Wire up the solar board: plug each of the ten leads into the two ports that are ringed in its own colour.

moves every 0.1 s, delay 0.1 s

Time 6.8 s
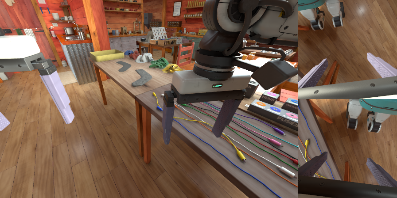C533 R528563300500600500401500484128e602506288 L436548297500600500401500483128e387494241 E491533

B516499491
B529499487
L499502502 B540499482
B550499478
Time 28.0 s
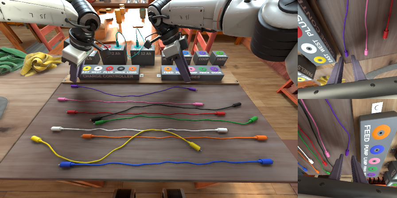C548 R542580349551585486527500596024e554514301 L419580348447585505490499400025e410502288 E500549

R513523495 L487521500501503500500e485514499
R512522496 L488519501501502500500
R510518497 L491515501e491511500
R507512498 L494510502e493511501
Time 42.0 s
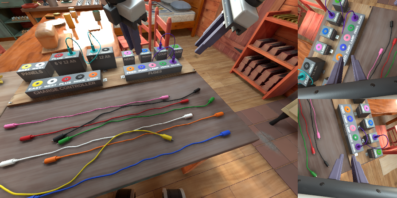C548 R545551357469589534511468594024e612508278 L485552354510593534571517432025e418495287 E500549

R506508473500490485500 L481507460490506511500
R505508473500489485500 L480508460490506511500
R506508473499490484500 L480507460489506511500
R506508473499490484500 L481507461489506511500
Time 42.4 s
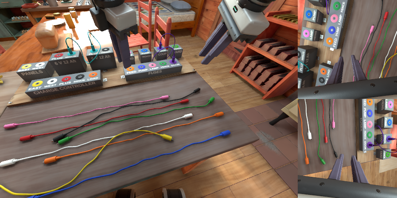C548 R548555345485594531489468594024e613505276 L477555336497598520562518423025e414493284 E500549

R506509473499490485500e497490496 L481507461490506511500e498494495
R506509473499490485500 L481507460490506511500e498493494
R507510473499490485500 L480507460490506511500
R507513475499490485500 L480509461490506511500
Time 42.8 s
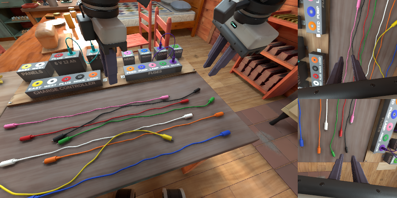C548 R551558333504595530467473591024e612501274 L469558319482598506551515416025e413491282 E500549

R508516479499490485500 L480510462490505510500
R509520485499489484500 L480513463490505510500
R508524491499489485500 L480518467490506511500
R508526498499490485500 L481525474490506511500
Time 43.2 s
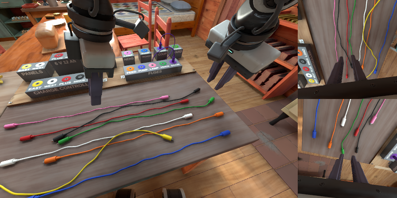C548 R555565324521593532448483584024e610500275 L460562301467594495542509410025e411491281 E500549

R507524503500491486500 L483529482491505510500e508510511
R506520504500492488500 L486528490492505509500e510511512
R505516503500494491500 L491523495494504506500e509511511
R503511503500496494500 L494516497496502503500
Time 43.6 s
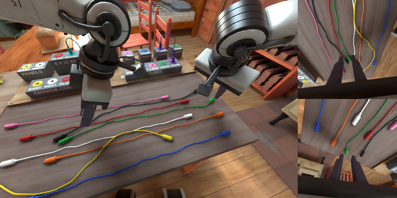C548 R558576324535587536434496575024e605501281 L452574293452587486533502406025e414495286 E500549

R501505502 L497509499
hold
hold
R500500500 L500500500
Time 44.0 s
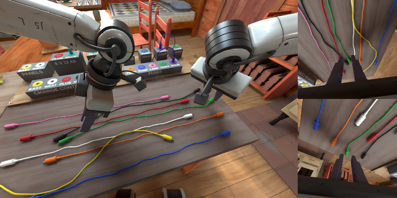C548 R559579325539584537431500573024e603502283 L451579292450585483531500405025e415498288 E500549

hold
R501502501
R503507503
R506513505499499500500
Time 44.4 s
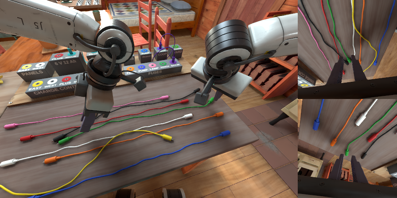C548 R559580325539585537431500573024e603503283 L451579292450585484531500405025e415498288 E500549

R510520508499498500500
R512524509500498500500
R510521508e505509500
R507516507500499500500e503505500
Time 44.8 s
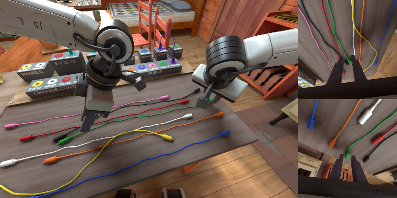C548 R563589329538585537430500571024e606508283 L451579292450585484531500405025e415498288 E500549

R504510505
R503506502
R501503501
hold
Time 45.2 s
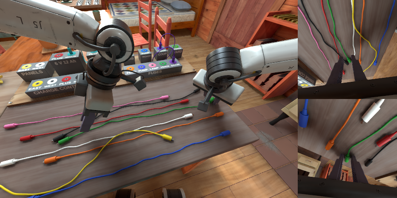C548 R565592331538585537429500571024e606509284 L451579292450585484531500405025e415498288 E500549

R501502501500500500475
hold
hold
hold
hold
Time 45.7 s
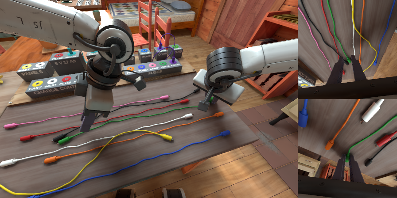C548 R565592331537585537429500571013e607509283 L451579292450585484531500405025e415498288 E500549

hold
R500497500
R501492500
R506484501
R514480503
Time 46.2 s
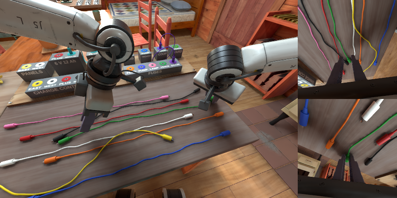C548 R565590331538585537429500571012e608507282 L451579292450585483531500405025e415498288 E500549

R524483505
R529488506
R523494504
R512497502
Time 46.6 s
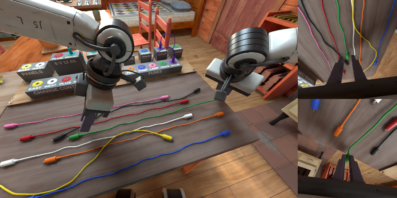C548 R574583333537585537429500571012e614508275 L451579292450585484531500405025e415498288 E500549

hold
R499499499
R498500499
hold
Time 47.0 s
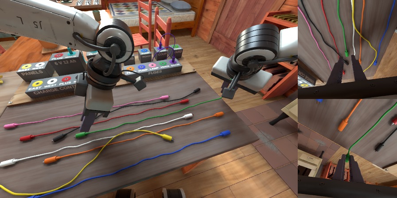C548 R577583333538585537429500571012e616508274 L451579292450585484531500405025e415498288 E500549

hold
hold
L497505499500501501500
L493512499500502501500
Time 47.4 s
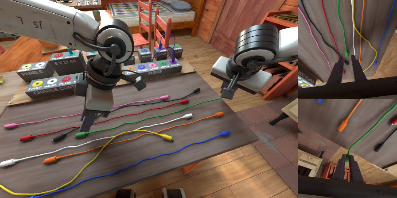C548 R577583333538585537429500571012e616508274 L451579292450585484531500405025e415498288 E500549

L489519498500502500500
L486524497500503500500
L487522498
L490517498
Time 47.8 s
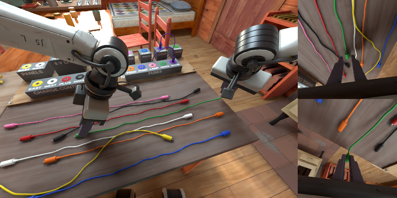C548 R577583333538585537429500571012e616508274 L446586291448584485528500404025e412501289 E500549

L493512498
L495508499
hold
L499501500
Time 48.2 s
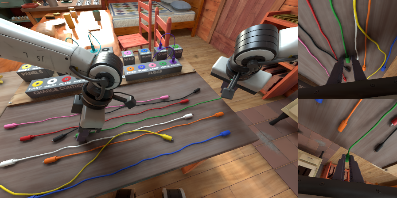C548 R577583333538585537429500571012e616508274 L443592290448584486527500404026e410504289 E500549

L499501500500501500474
hold
hold
hold
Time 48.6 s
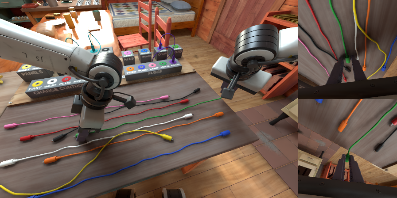C548 R577583333538585537429500571012e616508274 L443592290448585486526500404026e410504289 E500549

hold
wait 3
R499496500 L500498500
R499492499500500501500 L500493500
R498486499500501502500 L501483501501499499500
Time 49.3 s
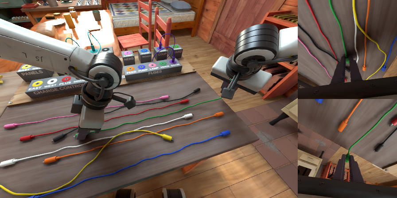C548 R577582333538585537429500571012e616508274 L443592290448584486526500404013e410504289 E500549

R498480498501503503500 L503475501502499498500e494484489
R497473497502506506500 L504467501504497496500e490480484
R497467497502509509500 L505461501506496493500e484480479
R496464498503511512500 L505458502507495492500e480482476
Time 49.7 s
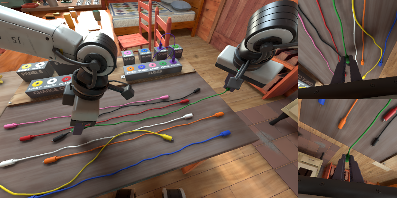C548 R576573332534586537433495574012e617505270 L444581291452587488529503404013e407498284 E500549

R495464500504512513500 L506457504507495491500e482485476
R494465503504512514500 L508457506507494491500e485486477
R493465507503512514500 L510459508508494491500
R491469514503512513500e496490499 L514462513508494491500
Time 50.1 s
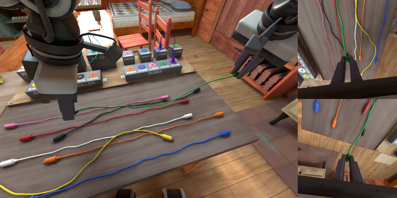C548 R573557332523590536449479584012e620503265 L447562292465594495537509407013e399491273 E500549

R489475521504512513500e492490504 L518467519508495491500
R487483528504512513500 L522475526508495490500
R487489532504512514500 L525483530508494490500
R486493534504512514500 L526490533508494491500
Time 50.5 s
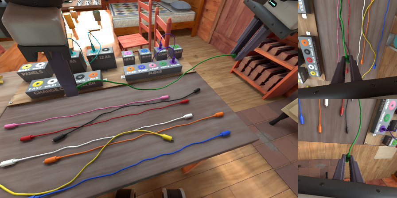C548 R569546341511592537472467590012e616499267 L455548300479598505546514412013e399487270 E500549

R487496535505512514500 L527494535509495491500
R487498535505512514500 L527497535509495490500
R487499534505512514500 L528499534509495490500e509500506
R487499534505513513500 L527499535509495490500
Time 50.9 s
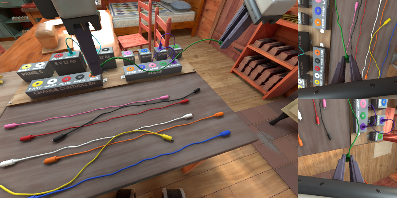C548 R562544356498591541497459591012e612500273 L466544315492598516556517419013e404487274 E500549

R487499534504512513500e489501512 L527498535509494490500
R487499535504512514500 L527499534509494490500
R487499535505512514500 L527499534509495490500
R487499534505512514500 L528499535509495490500
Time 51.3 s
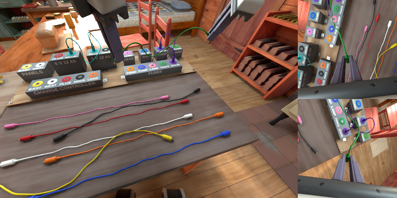C548 R556544371488588547523457587012e607502279 L478544331504596528565519427013e409488277 E500549

R487498534504512514500 L527499535509495490500
R487498535504513514500 L527499535509495490500
R487499535505513513500 L527499535509494490500
R487499534505512513500 L527499534509494490500
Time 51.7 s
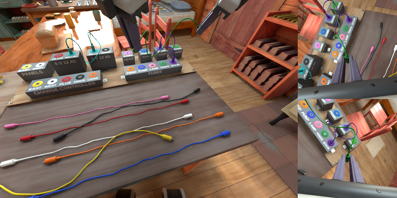C548 R550543386479581554548460578012e601505286 L490543347515590541574517435013e415490282 E500549

R487500534505512514500 L527500534509495490500
R487501534505512514500 L527501535509495490500e516505508
R487502535504512514500 L527502535509495490500
R487505534504512514500 L527506534509494490500
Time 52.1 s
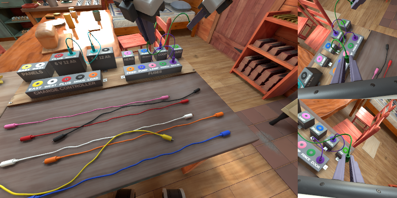C548 R544543401474573564570468564012e593509292 L502543362524581554581514443013e422493287 E500549

R488511532505513513500 L525512533509494490500
R490518528505513513500 L521522528509495490500
R492524524504512514500 L516531523509495490500
R494530518504512514500 L510537517509494490500
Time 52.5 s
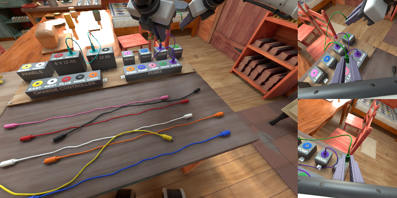C548 R539548415473563573586482548012e585515297 L512549377529569566587508452013e429498292 E500549

R497532512504512513500e502511502 L507539511508495491500
R498528507503509510500 L504534507507496492500
R498522505502507508500 L502528505505497494500
R499515503 L501519503
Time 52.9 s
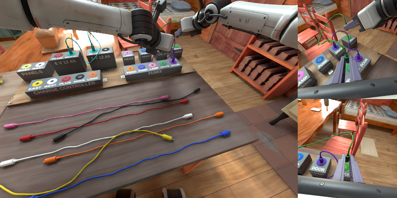C548 R537561421475555580595497532012e584521299 L516565382533556576591502460013e430507296 E500549

R500509502 L501511502501499499500e503505502
Le503501501
L500501500
hold
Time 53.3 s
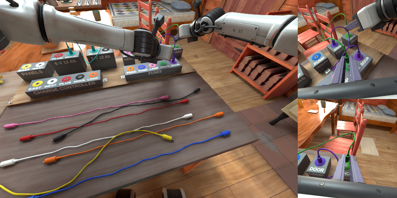C548 R536566422475553581596500529012e584523299 L516570383533554578592500461013e431511298 E500549

hold
hold
hold
hold
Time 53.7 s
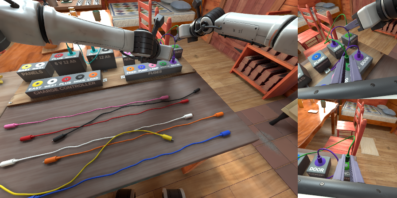C548 R536566422475553581596500529012e584523299 L516571383533554578592500461013e431511298 E500549

hold
hold
hold
R500503500 L500502500
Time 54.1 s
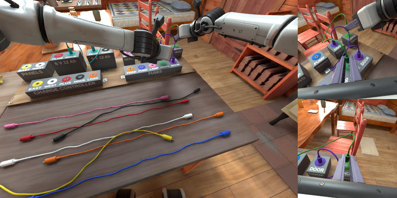C548 R536566422475553581596500529012e584523299 L516571383533554578592500461013e431511298 E500549

R500507500 L501505500499500501500
R500511499 L501509500498501501500
R500512499 L500511499498501501500
R500510500 L499511499
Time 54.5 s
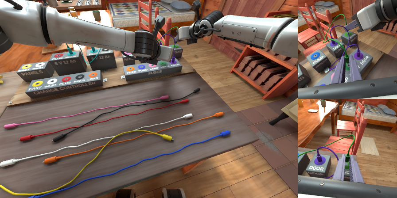C548 R536569422475553581596500529012e584524299 L516573383533555577592500461013e431512298 E500549

R500509500 L500509500499500500500
R500511499499501500500 L500509500
R501516498498501499500 L500510499498500501500
R500521498496500499500 L500514499497500502500
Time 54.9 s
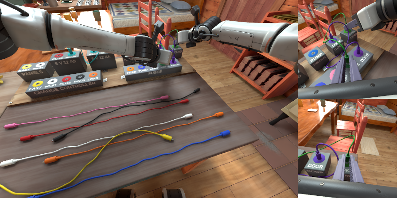C548 R536571422475552582596500529012e584525300 L516576383533556576592500460013e431514299 E500549

R500526498495499499500 L499518498496500502500
R500531497494500498500 L499521497495500502500e504501500
R501535497492500498500 L499525497494500502500
R501533496 L499525496494500502500
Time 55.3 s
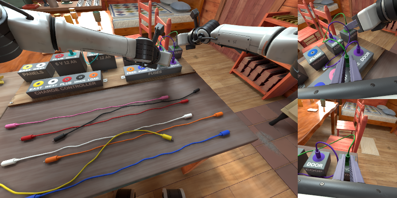C548 R537573423475552582596500529012e583527301 L516578384532556576592501461013e433515300 E500549

L498528496493500503500
L498529496492500503500
L498528496
R500526497494500498500 L499523497494500502500
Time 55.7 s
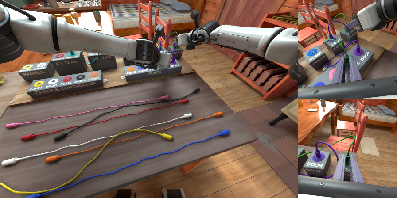C548 R537573424475552582596500529012e583528302 L517578385532556576592501461013e433515301 E500549

R500519498495500498500 L499516497495500501500
R500511499497500499500 L499510498497500501500
R500504499498500499500 L500504499498500501500
R500503500 L500503499
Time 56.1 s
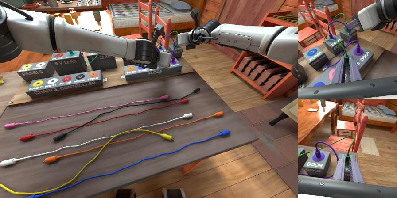C548 R537573423475552582596500529012e584527300 L516578384533555577592501460013e432515299 E500549

hold
R499502499499500500500 L500503499499500500500
hold
hold
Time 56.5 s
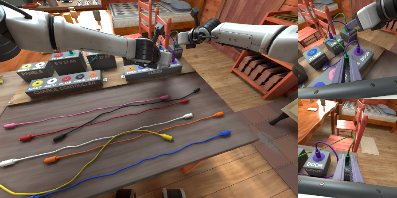C548 R537573422475553581596500529012e584526300 L516577383532556576592501461013e432515299 E500549

R499503499499500500512 L500503499499500500512
hold
hold
hold
hold
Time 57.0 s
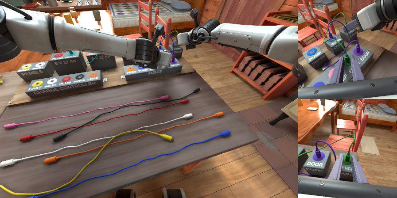C548 R536574422475553581596500529024e584526300 L516578383533556576592500461025e432515299 E500549

hold
R501499500 L499499500
R501497500 L499497499
R501495498 L499493498
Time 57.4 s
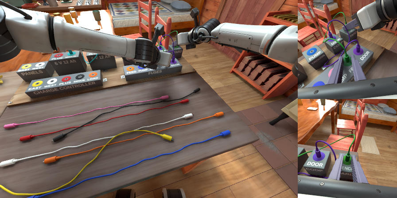C548 R536573422475553581596501529024e584526300 L516578383533556576592500461025e431514299 E500549

R501490495 L498487495e498487496
R502486493 L497480493
R503480491500500499500 L495473490
R503477489500499498500 L494468488499500501500
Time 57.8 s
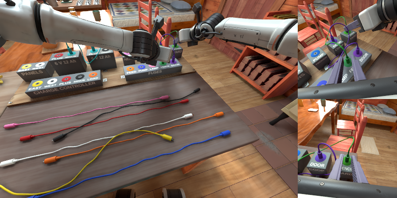C548 R537568420475553581596500529024e586523299 L515571380533556576592500460025e430510297 E500549

R504475487498496495500 L493466486496501503500
R504474486497493492500 L492466485494502505500
R503475485496491489500 L488468483492503507500
R502477484495489487500 L485472479490503508500e492478486
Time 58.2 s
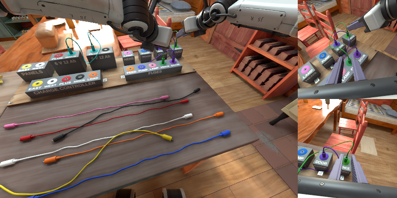C548 R539557414475558578593492536024e591517295 L512556374531563572591503458025e426500292 E500549

R503480480494488487500 L481479476490503508500e489483487
R503484477494488487500 L478486473490504508500e486489489
R502489474495487486500 L475494472489504508500e484493490
R501495472495488486500 L474499472489504508500
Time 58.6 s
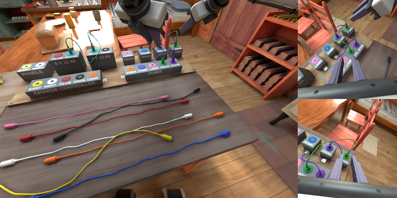C548 R540549404474569568582478553024e592511293 L503547363526576559588507453025e421492286 E500549

R501500471494488486500 L473503472489504509500
R500503472494488486500e501487494 L472505472490503509500
R500505472495488486500 L473507473490503509500
R500506471494488486500 L473508473489504509500
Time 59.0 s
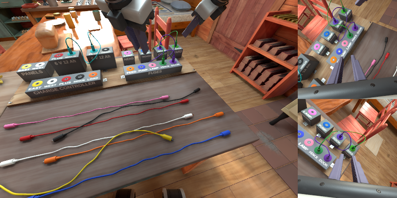C548 R541549392479579558564466569024e594506290 L491549350519587545584510447025e414490282 E500549

R501508471494488486500 L473507473489504508500
R500507472495488486500 L472507473490503508500
R500507472495489486500 L473507473490503509500
R500507472494489486500 L473507473489503509500
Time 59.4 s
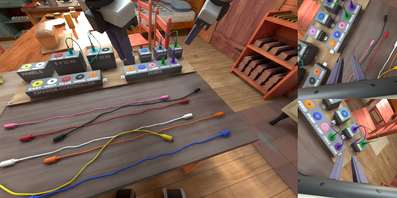C548 R541552378488587548539459583024e596501287 L478552336508596528579511440025e408491279 E500549

R499508471494488486500 L473507473489503509500
R499507471494488486500 L472507473490504509500e492498494
R500507471494488486500 L473507473490504508500e492498494
R500508472494488487500 L473506474490503508500
